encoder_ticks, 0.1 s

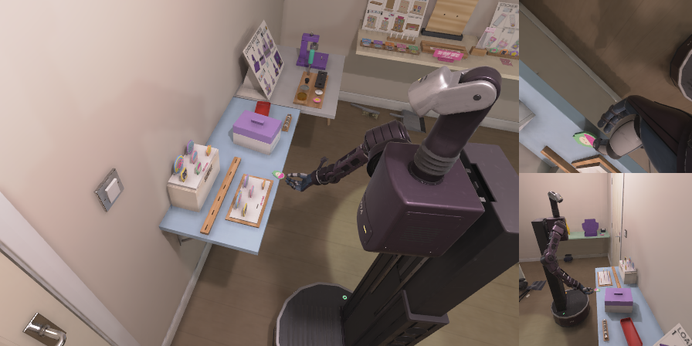R joints -36 50 -14 75 -111 -20 -10, 268 -471 1, 99 -17 0, 0 -1 -100, 16, tips 12 25 104, 20 53 105, 5 54 105, -8 34 56, -18 33 50. Torso joints 778. Base. Camera 357 442 1019, 3 -67 -74, -100 -9 4
1633,2617,1884,2903,779,1819,1937,16,12,25,104,20,53,105,5,54,105,-8,34,56,-18,33,50,778,0,0,2048

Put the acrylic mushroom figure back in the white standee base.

1639,2618,1879,2899,778,1819,1942,16,12,25,105,20,53,105,5,54,105,-8,34,56,-18,33,50,778,0,0,2048
